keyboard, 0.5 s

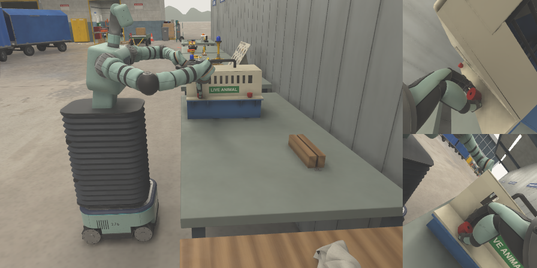R -14 360 1463, -2 97 24, -13 -24 96, 21, tips 13 22 104, 18 56 106, 3 55 105. L -18 362 1799, 24 97 -3, -97 25 7, 23, tips 13 -19 104, 18 -55 105, 3 -55 105. Base. Camera 507, -1 37 93, 100 2 0

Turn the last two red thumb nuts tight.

R> a2 f1 w1 e17 j1 x15 thumb 1 4 -2 index 0 -3 -1 middle 0 -2 0 L> a1 i1 e17 x17 thumb 1 -9 -3 index -1 6 -2 middle 0 4 -1
